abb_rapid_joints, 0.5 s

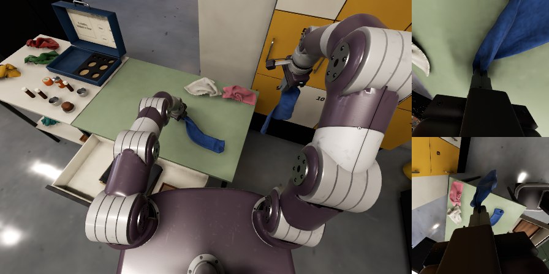R joints 13 14 20 88 1 42 68, 513 -294 521, 25 -5 -97, -96 -14 -24, 4. L joints -5 87 7 47 -6 16 -110, 655 144 153, 38 0 -92, -80 50 -33, 4. Torso joints 839. Base. Head 0 60. Camera 11 -1 1025, 50 0 -87, 0 -100 0
T_ROB_R: MoveAbsJ [13.3,14.4,19.7,88.4,0.9,42.4,68.4], vmax, fine, tool0;
T_ROB_R: g_MoveTo 3.9;
T_ROB_L: MoveAbsJ [-4.9,86.9,7.2,47.4,-6.1,16.2,-109.5], vmax, fine, tool0;
T_ROB_L: g_MoveTo 3.6;
Set_torso [838.6];
Set_base [0.0,0.0,0.0];
Set_head [-0.1,60.0];

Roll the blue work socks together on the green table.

T_ROB_R: MoveAbsJ [13.3,14.4,19.8,88.5,0.9,42.3,68.3], vmax, fine, tool0;
T_ROB_R: g_MoveTo 0.0;
T_ROB_L: MoveAbsJ [-5.7,86.0,6.8,47.7,3.2,15.3,-125.2], vmax, fine, tool0;
T_ROB_L: g_MoveTo 2.4;
Set_base [-0.1,0.0,0.0];
